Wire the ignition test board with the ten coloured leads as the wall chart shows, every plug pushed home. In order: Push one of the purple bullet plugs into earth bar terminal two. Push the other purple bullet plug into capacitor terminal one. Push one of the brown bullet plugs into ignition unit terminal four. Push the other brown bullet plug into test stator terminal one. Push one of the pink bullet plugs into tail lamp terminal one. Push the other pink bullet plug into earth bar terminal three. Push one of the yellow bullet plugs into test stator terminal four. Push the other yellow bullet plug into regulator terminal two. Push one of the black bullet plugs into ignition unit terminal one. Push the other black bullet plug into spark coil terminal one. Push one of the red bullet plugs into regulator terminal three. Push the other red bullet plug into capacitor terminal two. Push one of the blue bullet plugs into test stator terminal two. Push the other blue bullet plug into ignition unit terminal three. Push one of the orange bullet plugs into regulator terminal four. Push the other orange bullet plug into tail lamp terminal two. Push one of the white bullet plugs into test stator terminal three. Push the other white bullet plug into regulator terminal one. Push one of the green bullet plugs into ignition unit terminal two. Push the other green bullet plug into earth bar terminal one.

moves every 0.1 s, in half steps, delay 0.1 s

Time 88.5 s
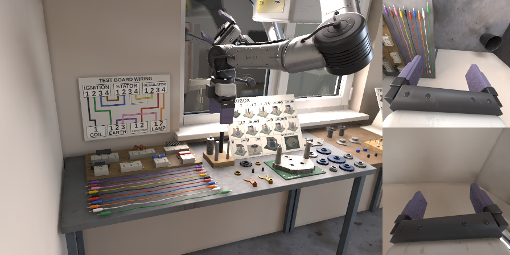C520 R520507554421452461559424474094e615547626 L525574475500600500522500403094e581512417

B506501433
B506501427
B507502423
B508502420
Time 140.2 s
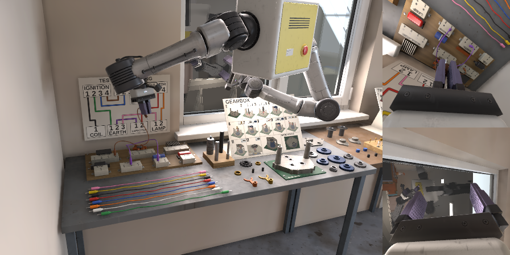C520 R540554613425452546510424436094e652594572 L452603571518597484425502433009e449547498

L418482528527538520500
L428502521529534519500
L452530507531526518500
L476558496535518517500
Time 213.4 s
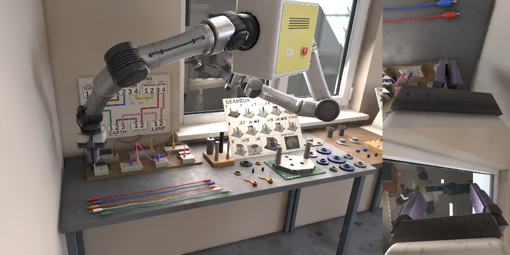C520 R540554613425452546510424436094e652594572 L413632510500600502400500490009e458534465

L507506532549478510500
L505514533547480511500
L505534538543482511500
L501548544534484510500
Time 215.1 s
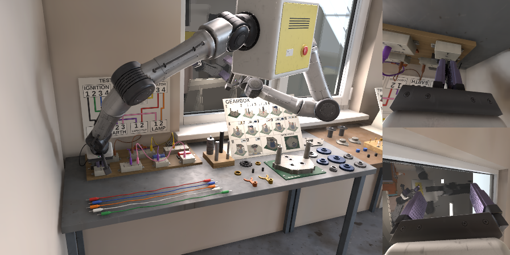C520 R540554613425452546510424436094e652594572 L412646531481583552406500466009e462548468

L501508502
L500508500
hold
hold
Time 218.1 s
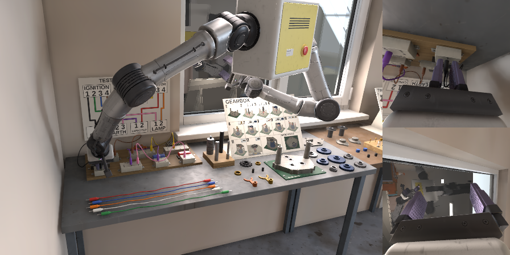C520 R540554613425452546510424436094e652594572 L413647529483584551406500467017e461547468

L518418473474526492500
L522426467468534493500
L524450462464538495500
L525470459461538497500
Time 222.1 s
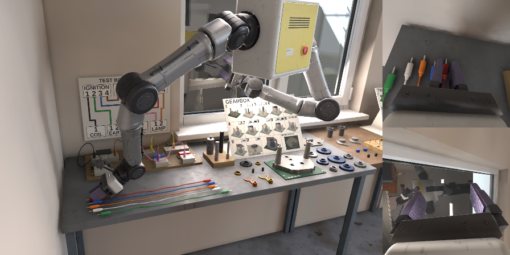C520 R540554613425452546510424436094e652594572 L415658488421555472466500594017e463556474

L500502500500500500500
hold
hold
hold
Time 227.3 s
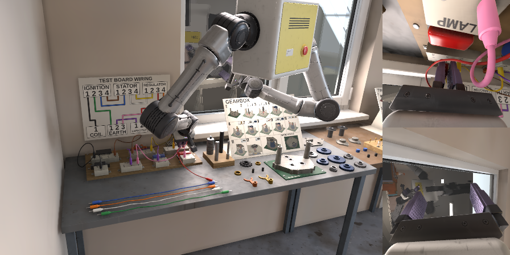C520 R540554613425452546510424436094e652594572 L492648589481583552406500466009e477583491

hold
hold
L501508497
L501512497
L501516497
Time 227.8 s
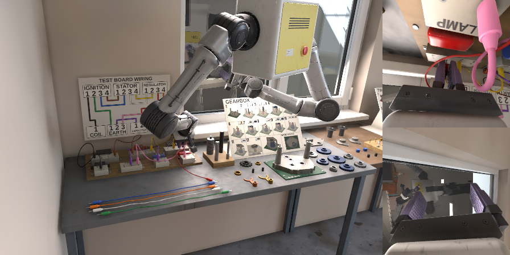C520 R540554613425452546510424436094e652594572 L492648589481583552406500466009e478583491

L501518497
L502518495
L502520495e499500507
hold
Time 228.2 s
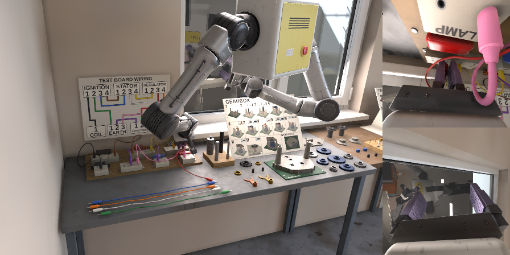C520 R540554613425452546510424436094e652594572 L492650589481582553406500466009e479583491

hold
hold
L501506497
L500500500495500498510
L500498500497500499508
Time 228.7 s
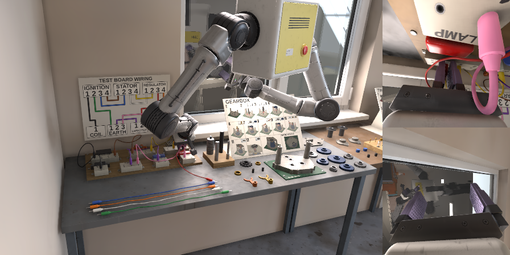C520 R540554613425452546510424436094e652594572 L492651589481583553406500466009e478583491

hold
hold
hold
hold
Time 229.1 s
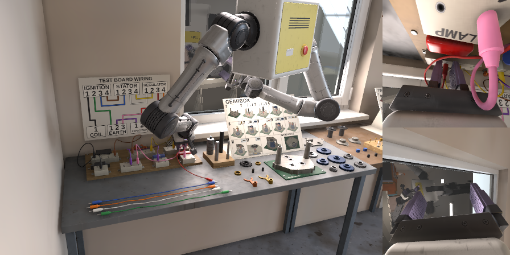C520 R540554613425452546510424436094e652594572 L492650589481583552406500466018e478583492

hold
hold
hold
L502484495497498499500
L504464489495498498500
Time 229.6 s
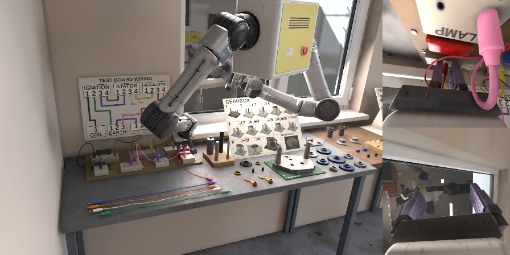C520 R540554613425452546510424436094e652594572 L492650589481583552406500466017e478583492

L505442482489496496500
L506426475480492492500
L510422466470486488500
L515426457464484484500
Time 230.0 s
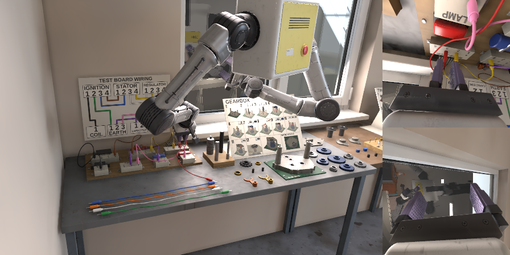C520 R540554613425452546510424436094e652594572 L493637584483589542408501461017e474579490

L522444448459482480500
L522464439457482479500e483486510
L524484433456480477500e487490504
L526494430457480474500
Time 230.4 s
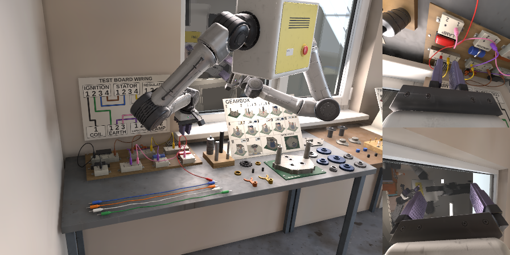C520 R540554613425452546510424436094e652594572 L498626573493599513414500450017e470576491

L528500429460480472500
L528500429460480472500
L528508433461480470500
L526514439463480469500
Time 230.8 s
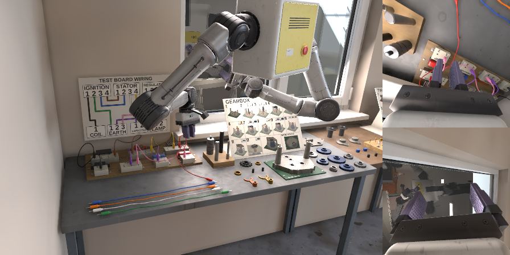C520 R540554613425452546510424436094e652594572 L503626558513598484422500438017e469574489

L525524441462480467500
L523532447464482466500
L523538451468482465500
L522542454469480464500
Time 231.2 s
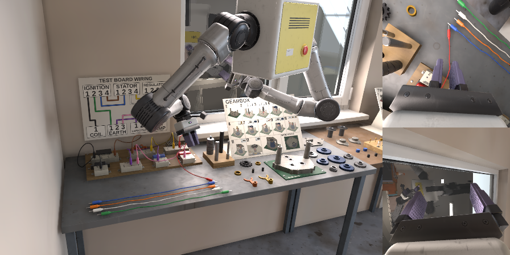C520 R540554613425452546510424436094e652594572 L509632546539584463431500427017e471575486

L520548459470482465500
L518554467473484466500
L516554477477486471500
L510548484483488477500
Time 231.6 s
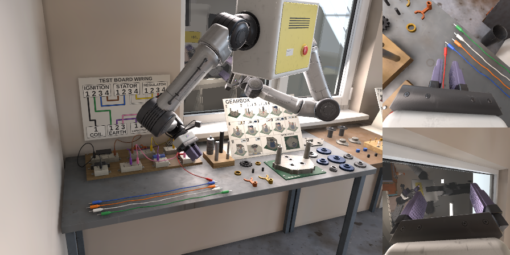C520 R540554613425452546510424436094e652594572 L513642538564562455442500419017e476578485

L505530491491492486500
hold
hold
hold
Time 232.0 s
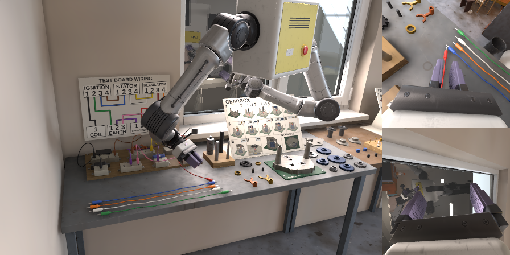C520 R540554613425452546510424436094e652594572 L514647536571554455446501416017e479582487

hold
L516508488
L535518476498502501500
L548526466
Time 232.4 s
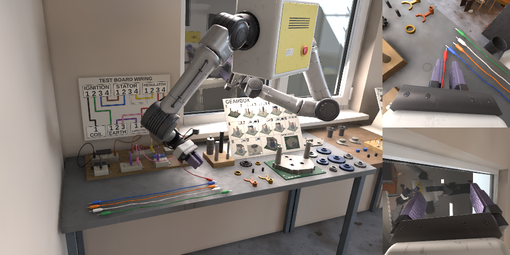C520 R540554613425452546510424436094e652594572 L516649535571554454446500416017e479582486

L551528467
L539528475501500502500
L525526483
L510522493
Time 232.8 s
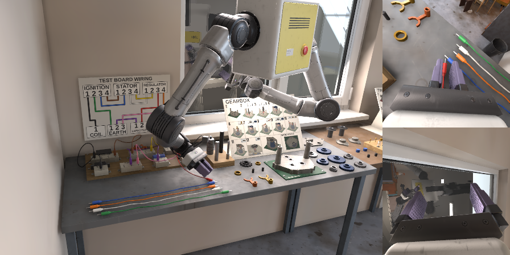C520 R540554613425452546510424436094e652594572 L525654529570555454445499417017e483584483

L504518498
L500514500
L500510500
hold
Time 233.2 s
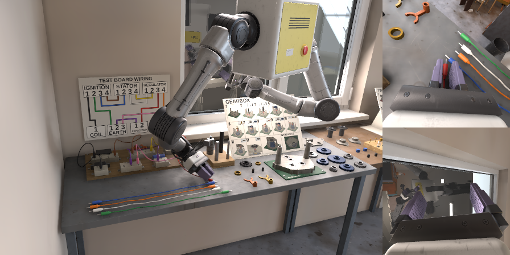C520 R540554613425452546510424436094e652594572 L526658528570555454445499417017e485585484

hold
L498504501500500500483
hold
hold
hold
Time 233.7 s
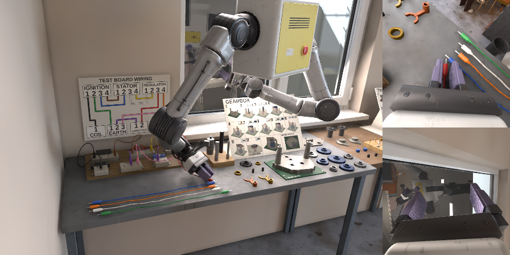C520 R540554613425452546510424436094e652594572 L526658528570554454445500417017e485585484

hold
L499504498
hold
hold
L496482500503502505500
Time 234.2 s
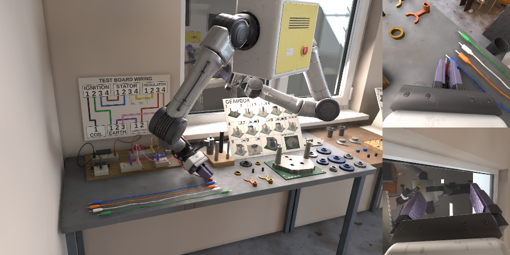C520 R540554613425452546510424436094e652594572 L526658529570554454445500417009e485586484

L490460503505504511500
L479436508513510518500
L473424513518514524500
L467426518523516529500
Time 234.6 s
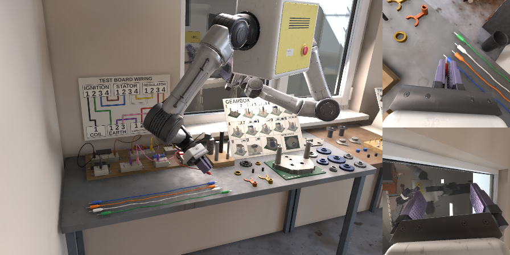C520 R540554613425452546510424436094e652594572 L523648530562564454441500419009e482582481

L465436519527518534500
L460450519531518536500
L459462517532520535500
L457474516535520532500
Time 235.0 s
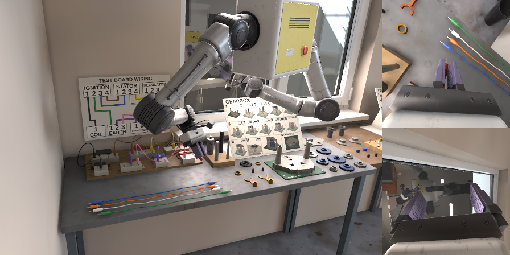C520 R540554613425452546510424436094e652594572 L515636534537585463431499428009e475573476

L455482517535520532500
L453488518537520531500
L451492519539520530500
L450496517541520529500
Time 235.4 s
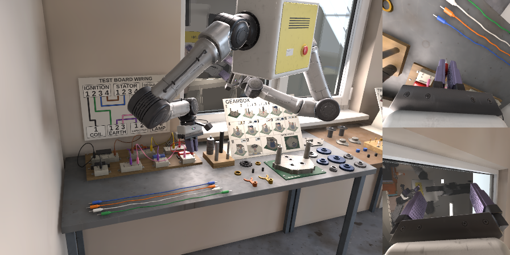C520 R540554613425452546510424436094e652594572 L505632537512598484421500439009e472567472

L450496515540520528500
L450498515542520527500
L446502517543518526500
L443510516544518523500
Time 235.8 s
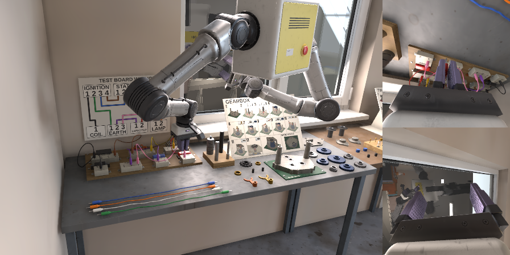C520 R540554613425452546510424436094e652594572 L495632541492599514413499451009e471558464

L443518516543520521500
L446534521539518517500
L451548528533514513500e507512501
L459550535522510509500
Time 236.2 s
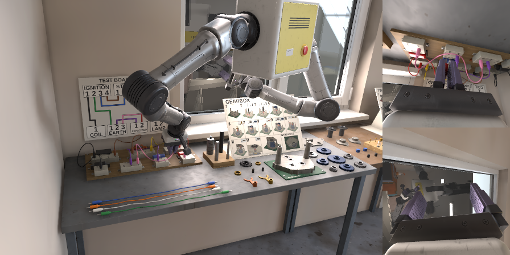C520 R540554613425452546510424436094e652594572 L483637545482588544407500463009e471552459

L468544540513506505500
L480530536
L487516528
L494506516
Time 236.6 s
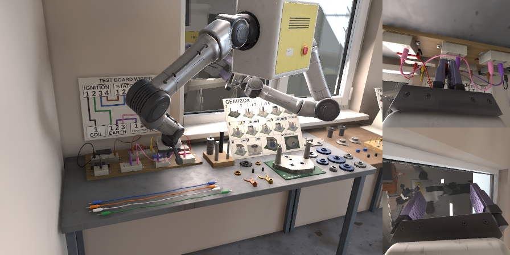C520 R540554613425452546510424436094e652594572 L477645553481583552406500467009e472559463

hold
L500500500
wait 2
L500506500
L501510497
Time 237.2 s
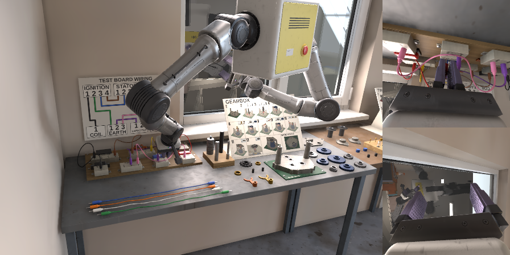C520 R540554613425452546510424436094e652594572 L476645554481584552406500466009e472560464

L503508492
L503504488
L503500488
L502498495502498499500
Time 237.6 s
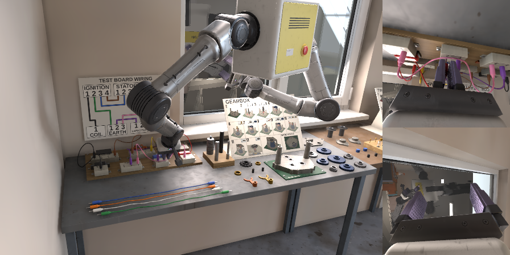C520 R540554613425452546510424436094e652594572 L477646553481584552406500466009e473560464

L498494505
L495492513500500500500
L495494513
hold
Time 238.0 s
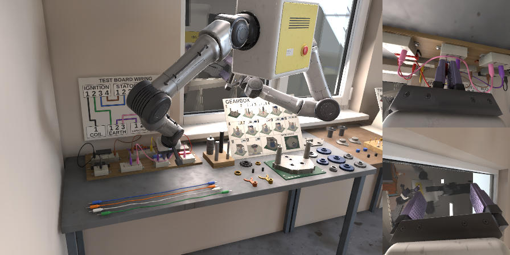C520 R540554613425452546510424436094e652594572 L477645553481583552406500466009e473560463

hold
hold
L500504500
L500508500
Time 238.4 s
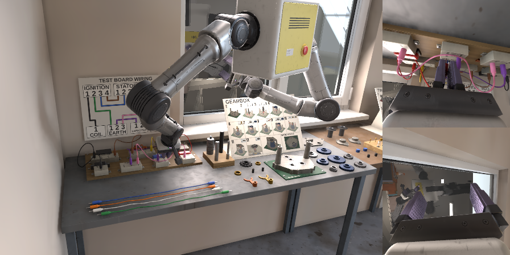C520 R540554613425452546510424436094e652594572 L477645554481583552406500466009e473560464

L500510500
L500510500
L500508500
L500506500
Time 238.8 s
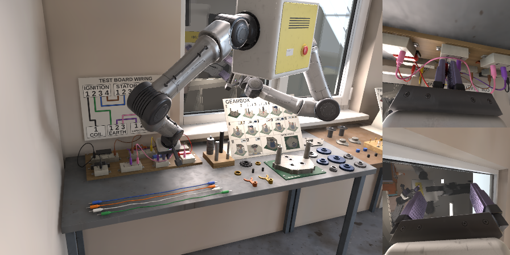C520 R540554613425452546510424436094e652594572 L477647554481583552406500466009e473561464

L500506500
hold
hold
L500508500500500500500
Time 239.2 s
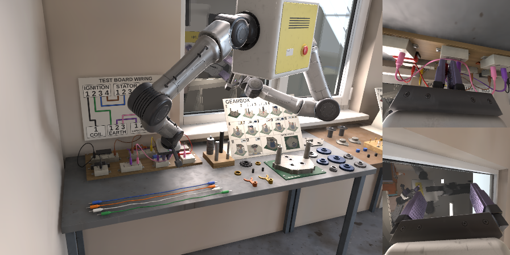C520 R540554613425452546510424436094e652594572 L477648554481583552406500466009e474562464

L501512497
L501516497
L503516496
L503518496
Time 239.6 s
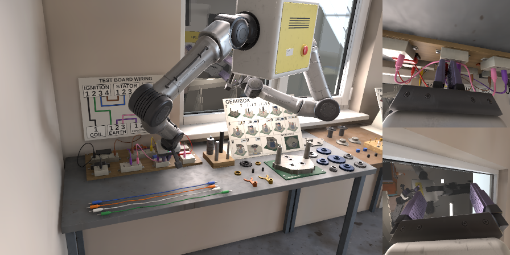C520 R540554613425452546510424436094e652594572 L477649554481583553406500466009e474563464

L503520496
L503518496
hold
hold
L501506497
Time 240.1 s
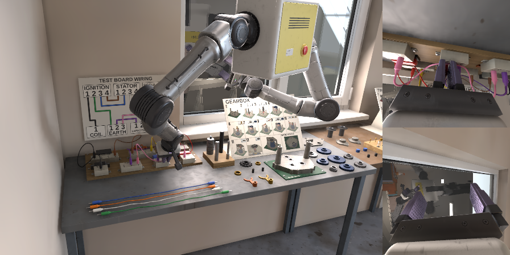C520 R540554613425452546510424436094e652594572 L477650554481582553406500466009e475564464

L502500499497500499510
L500500500497500499508
hold
L500498500
